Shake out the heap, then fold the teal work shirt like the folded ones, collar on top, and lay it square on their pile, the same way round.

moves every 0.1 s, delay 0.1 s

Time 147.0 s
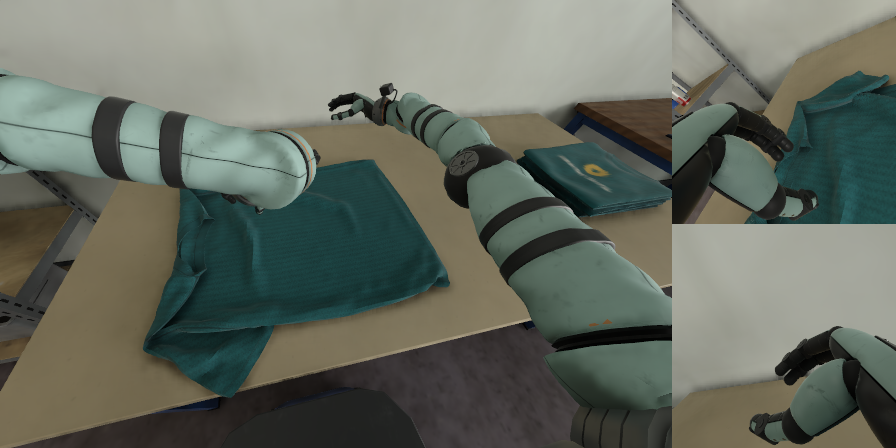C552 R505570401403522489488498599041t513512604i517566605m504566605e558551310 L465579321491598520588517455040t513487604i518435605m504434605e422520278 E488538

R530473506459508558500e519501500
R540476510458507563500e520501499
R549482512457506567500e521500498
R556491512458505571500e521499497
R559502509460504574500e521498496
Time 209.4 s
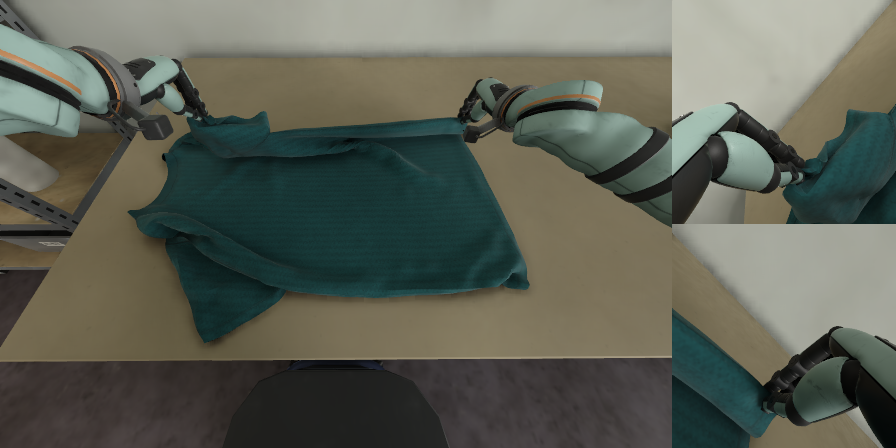C561 R570576355500589547500453589000t512530605i518541605m504540605e623556260 L448558329505593536488537408000t512465605i519457606m503461606e380520250 E500540

R500507491504499500500 L499523480500504500500
R500507491504500500500 L500524481500504500500
R500508491504500500500 L500524483500504500500
R500508492503500500500 L500523485500504500500
R500507494503500500500 L500521488500504500500
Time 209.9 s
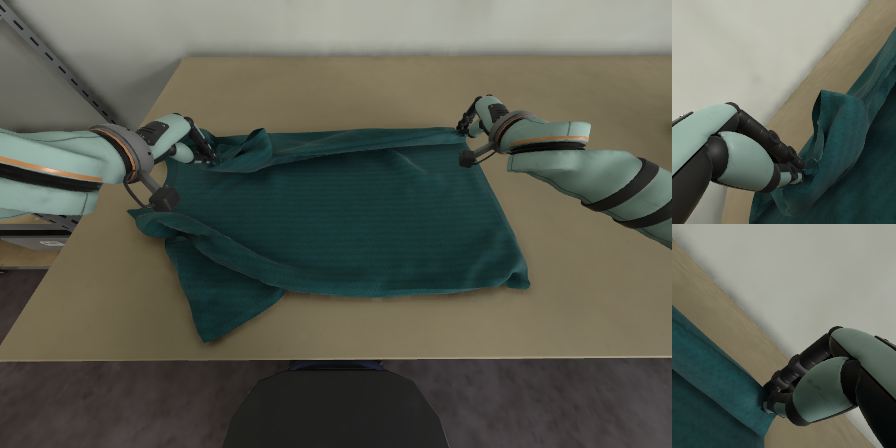C561 R570580350499585553500447585000t512530605i518541605m504540605e626559256 L448572318508593537481538409000t511465605i518458605m503460606e376524244 E500540

R500505495 L500516491499503500500
R500504496501500500500 L500511493499502500500
R500501498501500500500 L500505496
hold
hold
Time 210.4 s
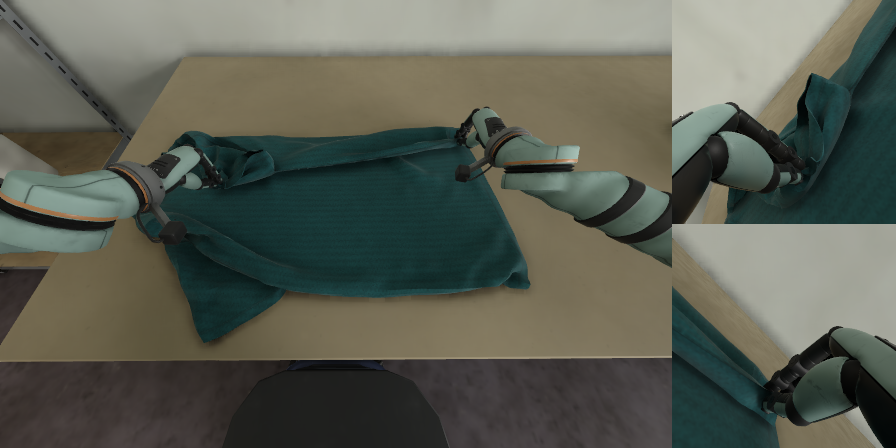C561 R570583348499583556500444583000t512530605i518541605m504540605e626561253 L448580314509593536477537410000t511465605i518459605m503459607e375526243 E500540

hold
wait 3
R500499498 L501499497500502500500
R500499497 L502499494500504500500
R500499497 L502499493499505500500
R500499497 L502500494499506500500
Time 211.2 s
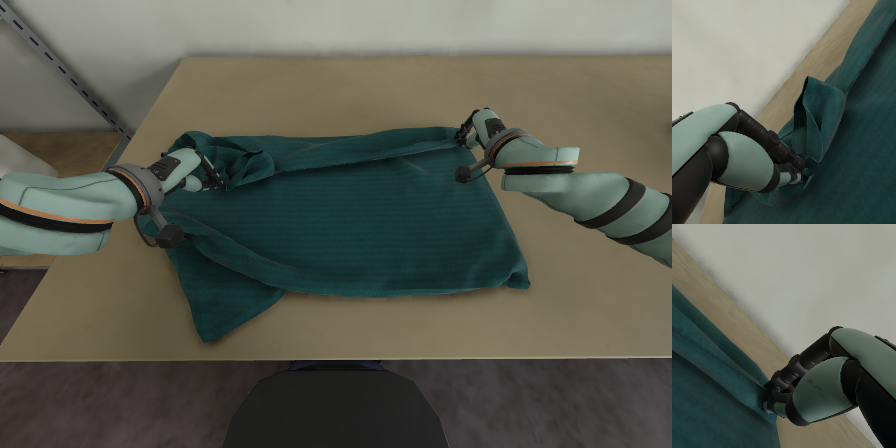C561 R570583347499583556500444583000t512530605i518541605m504540605e626561253 L449580313511593535473537411000t511465605i518459605m503459607e375526242 E500540

R500499497 L502500493499506501500e495512495
R500500496 L503500490499507501500e494519493
R500500495500500499500 L503501487498509501500e493515490
R500500495 L505501486498511501500e496512492
R501500495 L505501487499511500500e497509492
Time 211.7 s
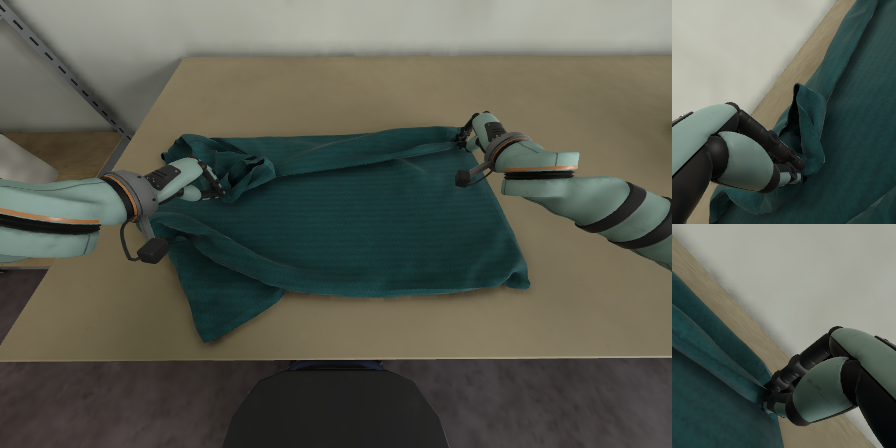C561 R570584346500583556499444583000t512530605i518541605m504540605e627562252 L450581308514594531460534415000t511464605i518460605m503459607e372531237 E500540

R501501496 L505502487499509500500e496509493
R500501496 L504502488499508501500e498510496
R499500496 L503501491499507501500e499508498
R500500497 L502501493499505500500e498506498
L502500495499503500500
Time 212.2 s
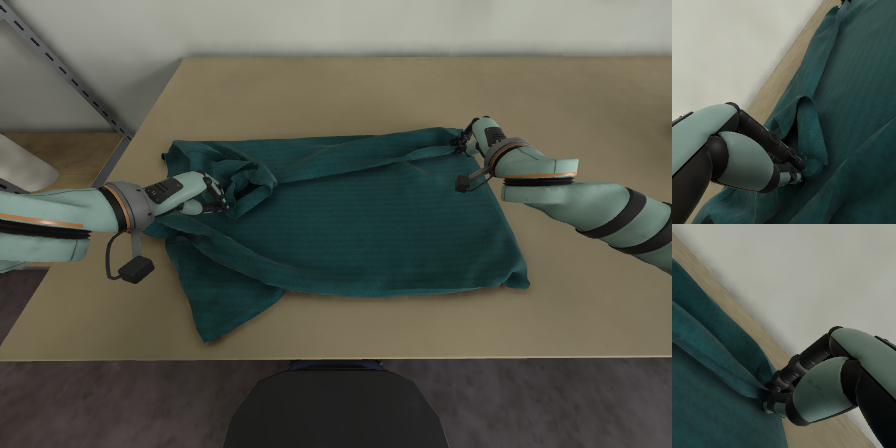C561 R570585344500583556499444583000t512530605i518541605m504540605e627562251 L453583302517595526447532421000t510464605i518460605m502459607e371534234 E500540

hold
R500500498
hold
hold
Rm501489494
hold
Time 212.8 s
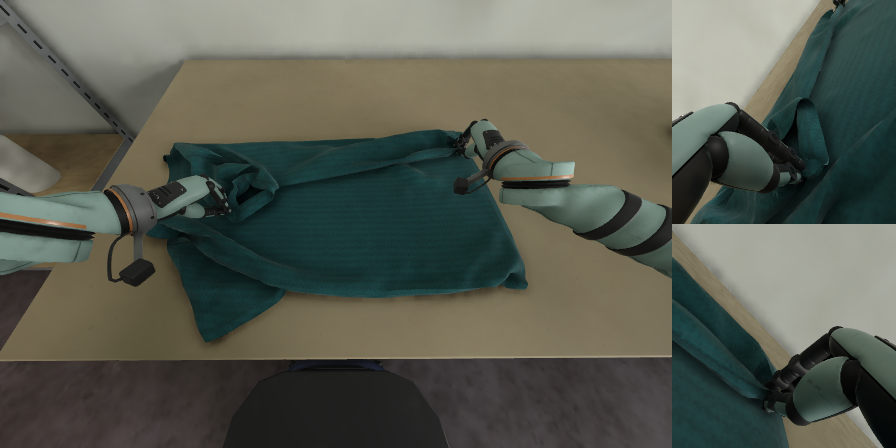C561 R570586345500583556499444583000t512531604i518541605m504540604e627562251 L453584302518595525446531422000t510464605i518460605m502459607e371535234 E500540

R500497500499500500500i496476486 L499496502500499500500
R500496501 L500492506500497500500
R500494502498500500500 L500487512499494501500
R500492504497500500500 L500483517499492501500
R500492505496500500500 L501480520499490501500
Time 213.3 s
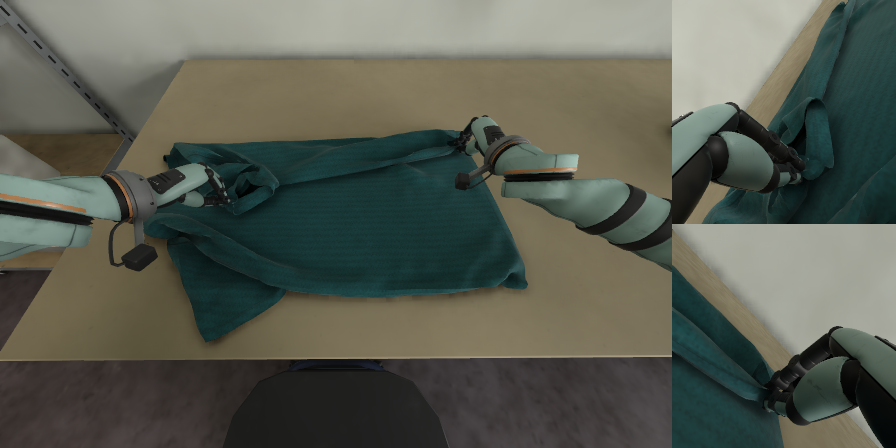C561 R570585346500584554499446584000t512532604i518541605m503539604e627561252 L453580306515596525451530418000t510464605i518460605m502459607e371537236 E500540

R500491506496500501500 L502479524499489501500
R501491507495500501500t506535480 L502480527498489501500
R501491507495500500500 L501482528498489501500
R500491506496500500500 L501485529499490501500
R500492507496500500500 L501487530499491501500
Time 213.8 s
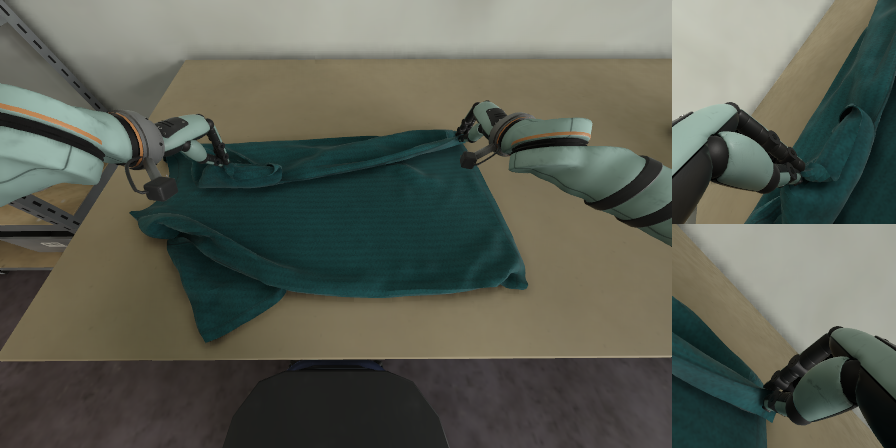C561 R570581349500589546500454589000t512532604i518541605m503539604e626557256 L453571321509597524467525409000t510464605i518460605m502458607e376544251 E500540

R500492507495500500500 L501488531498492501500
R500492507495500500500 L501489532498493500500
R500492507496500500500 L501490532499493500500
R500493507496500500500 L501491532499493501500
R500494507496500500500 L501492532499493501500
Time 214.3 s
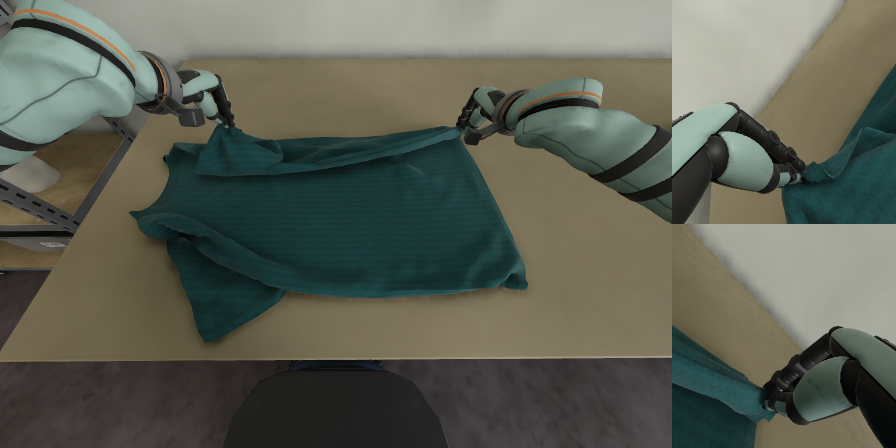C561 R570578353500592538500462592000t512532604i518541605m503539604e623555261 L454566338505598520480521404000t510464605i518460605m502458607e386546266 E500540

R500495508496500500500 L500493532499493501500
R500495509495500500500 L500495532499493501500
R500496509495500500500i496475485 L500497533499493500500
R500498509496500500500 L500500533500495500500
R500498509496500500500 L500502532501497500500
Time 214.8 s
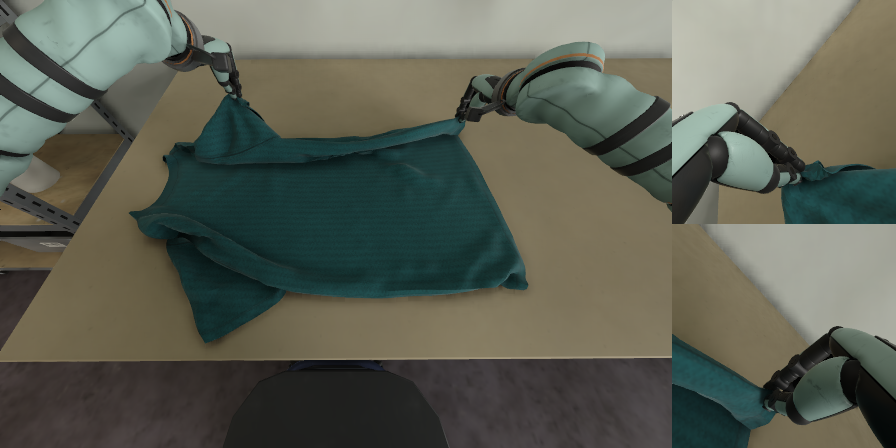C561 R570577358500596529499471596000t512532604i518542605m503539604e619553266 L454564357501599516492516402000t510464604i518460605m502458607e398546277 E500540

R499497510495500500500 L500504532500497500500
R500498510495500500500 L499506532500497500500
R500498511496500500500 L499508532501497500500
R500497511496500500500 L500510531501497500500
R499498510496500500500 L499510528501497500500
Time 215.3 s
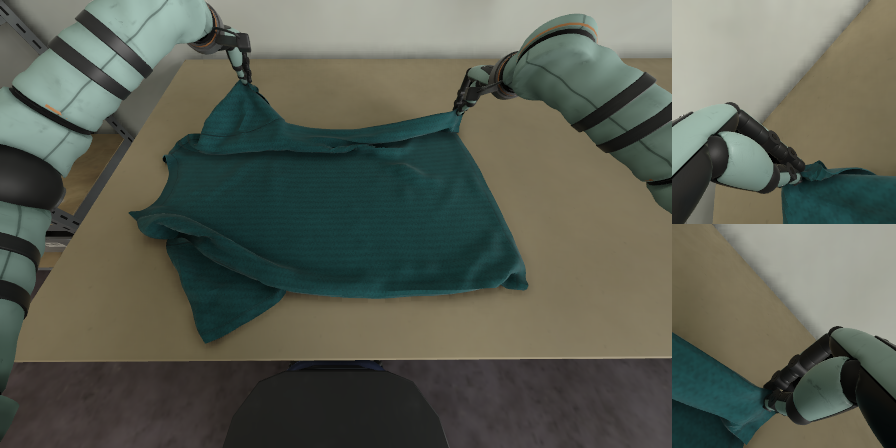C561 R570577364499598520499480598000t512533604i518542605m503539604e614552272 L455567375501599514497514401000t510464604i518460605m502458607e411547285 E500540

R499498509496501500500 L499510525501498500500
R499498506497501499500 L499509520501498500500
R499497504498500500500 L499507514m503516490
R500497502 L499504507501499501500
L498501502
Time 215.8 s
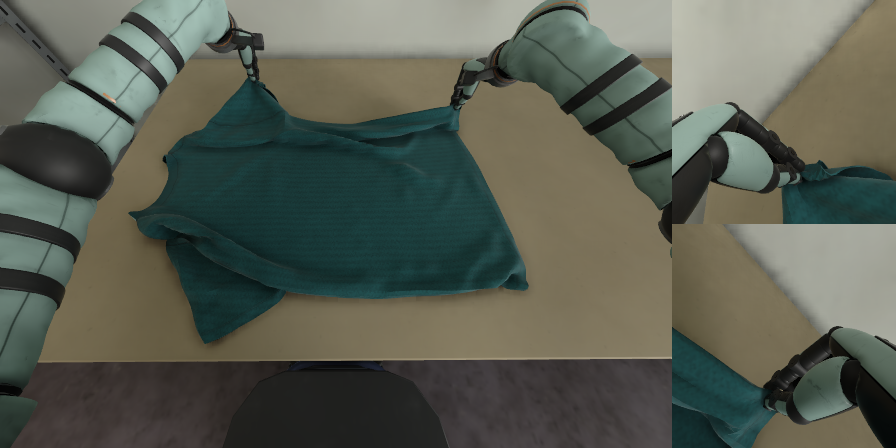C561 R570577369499599513500487599000t512533604i518542605m503539604e609551276 L455572386500599514500514401000t510464604i518460605m502458607e424547290 E500540

L498499499
hold
hold
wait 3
L499499497
hold
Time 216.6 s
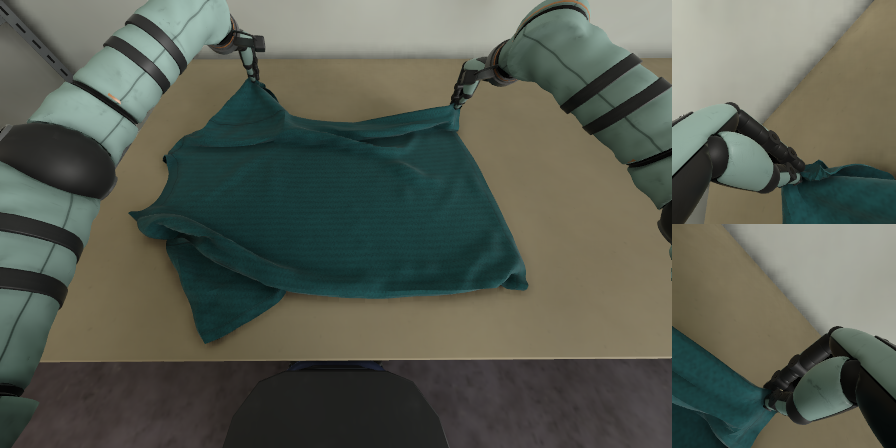C561 R570577369499599514500486599000t512533604i518542605m503539604e608551276 L455573387500599514500514401000t510464604i518460605m502458607e424547291 E500540

hold
L500498498
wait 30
R499499502499500499500 L499499500502500500500
R499500505 L499501503503500500500
R499502508499500500500 L499503507505500499500
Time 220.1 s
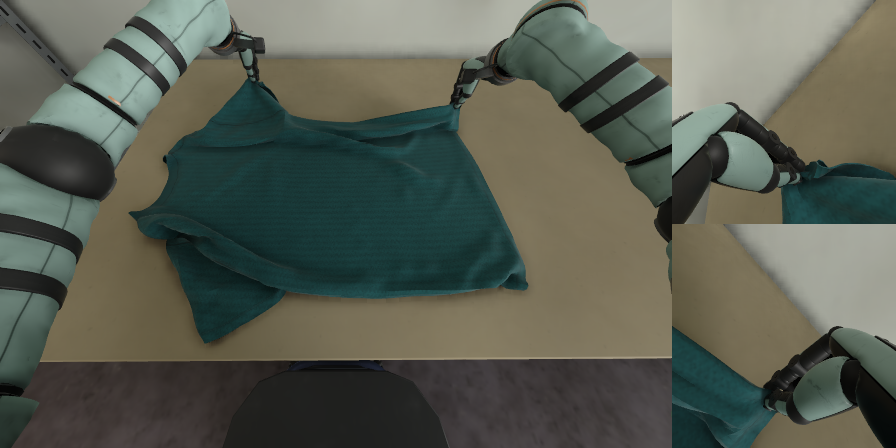C561 R570577370500599513499487599000t512533604i518542605m503539604e608551277 L454573388500599516500516401000t510464604i518460605m502458607e424547290 E500540

R499503510498500500500 L499505509508500499500
R499504512497500499500 L499506510509500500500
R499505512498500499500 L499507510510500500500
R499506511498500500500 L500508510509500500500
R499506510498500500500 L500508510508500500500
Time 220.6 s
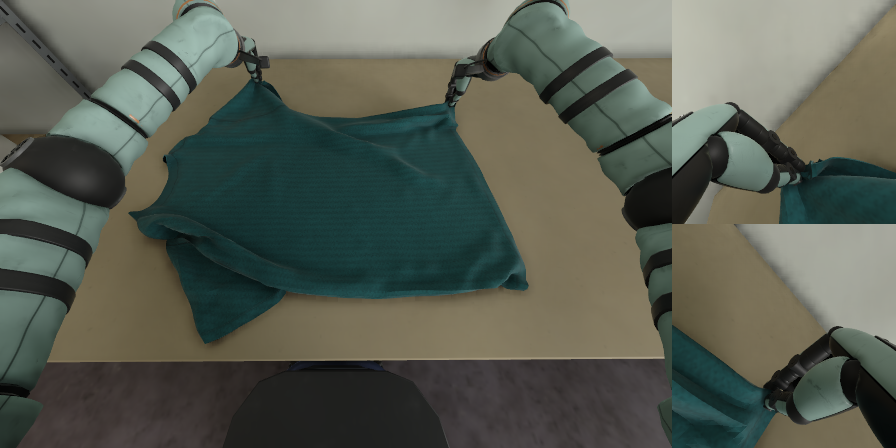C561 R570580376500600508499492600000t512533604i518542605m503539604e601551282 L454577394500595530501530405000t510464604i518460605m502458607e425551290 E500540

R500507509 L500508509508500500500
R500507507499500500500 L500508508507500500500
R499505504 L500506505505500500500
R500503502 L499504502504500500500
R500501500
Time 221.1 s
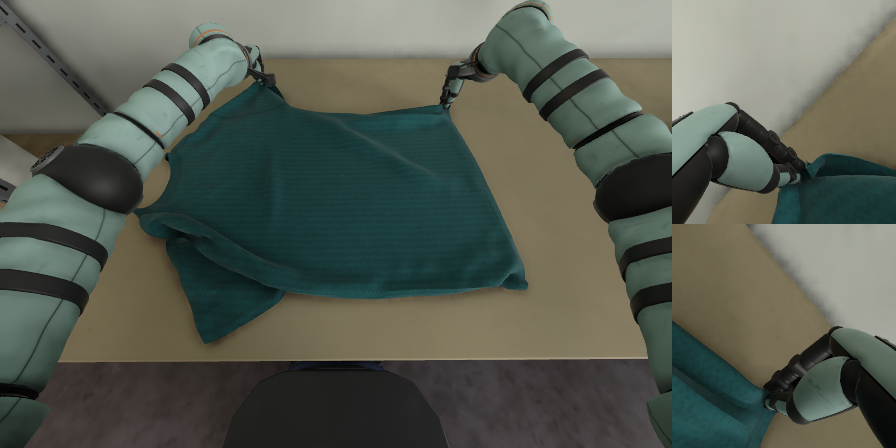C561 R570585381500600505499495600000t512533604i518542605m503539605e595552285 L454582400500591541500541409000t510464605i518460605m502458607e428554290 E500540

L500499498
hold
hold
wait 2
R499496497 L500494495499500500500
R499494496 L500489493498500500500
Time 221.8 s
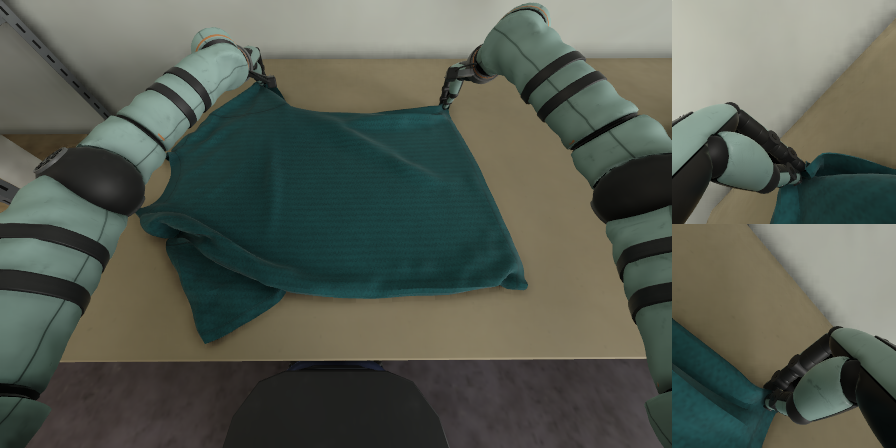C561 R570585381500600506499494600000t512533604i518542605m503539605e594552285 L454582400500591542500542409000t510464605i518460605m502458607e428555290 E500540

R499491494501501500500 L499483490497500500500
R499490493502501500500 L499480487496500500500
R500489491502500500500 L500479483494500500500
R500488490503500500500 L499479480494500500500
R499490489504500500500 L500480478495500500500
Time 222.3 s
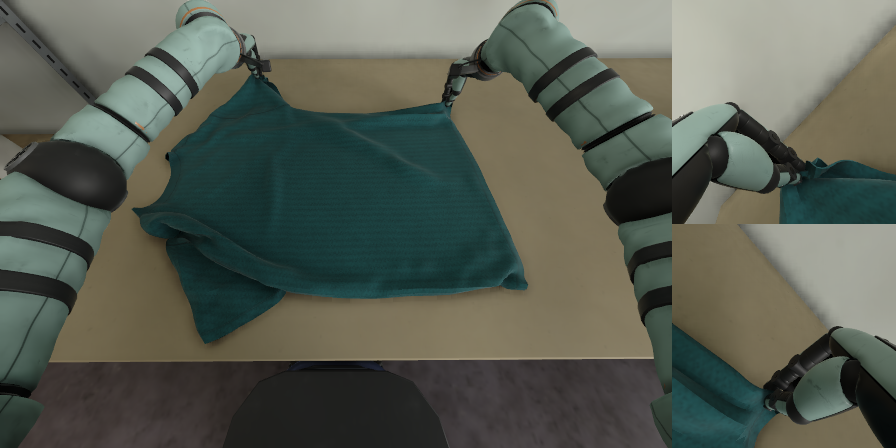C561 R570581379500600508500492600000t512533604i518542605m503539605e598552283 L454574395500593536500536407000t510464604i518460605m502458607e424552290 E500540

R499492487504500500500 L500483475e483495496
R500493486504500500500e513500493 L500486473
R500494486504500500500 L499489472
R500493486504500500500 L499489472499500499500
R499494486504500501500 L500490472
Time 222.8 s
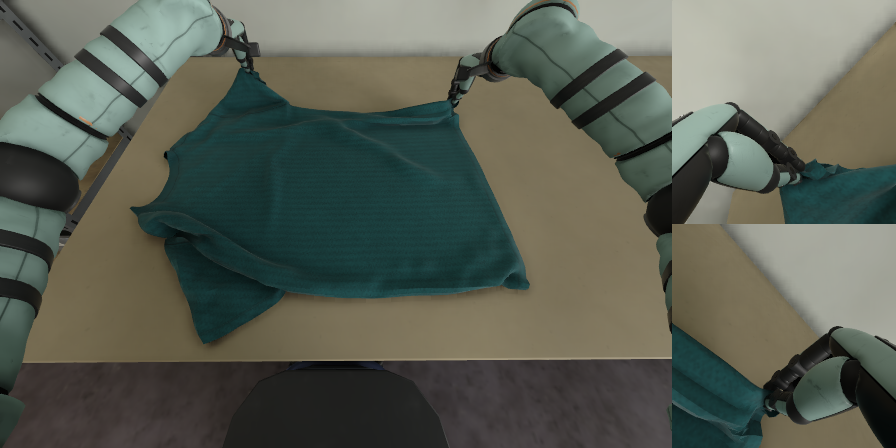C561 R570577372501599516500484599000t512533604i518542605m503539605e606551278 L454566382499595532500532405000t510464604i518460605m502458607e412549286 E500540

R499495487504500501500 L500492472
R500496487504500500500t506534480 L501493472499500500500
R500497486504500500500 L500495472
R500497486504500500500 L500496471
R500498486504500500500 L500497471500501500500
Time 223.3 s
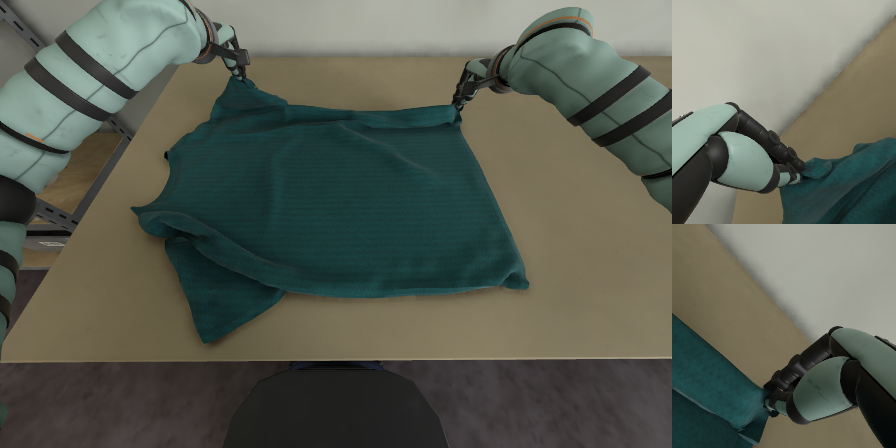C561 R569575366500597524500476597000t512533604i518542605m503539604e613551272 L454562367500595532501532405000t510464604i518460605m502458607e403549280 E500540

R500499485505500500500 L500498471501502500500
R500500485505500500500 L500500471502503500500
R499500486505499500500 L500502471502504499500
R500500487505500500500 L500504471502504499500
R500501486506500500500 L500505471502504500500e485499485
